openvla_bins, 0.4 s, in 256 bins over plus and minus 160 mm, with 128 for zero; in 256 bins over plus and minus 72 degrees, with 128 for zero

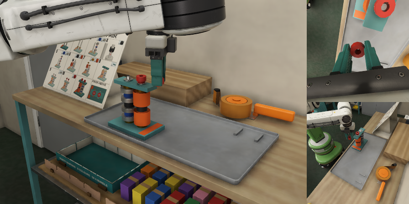R 14 -62 804, 0 93 37, 23 -36 90, 30. Camera 432, 0 -93 -37

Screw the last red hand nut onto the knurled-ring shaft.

97 90 150 128 66 104 53
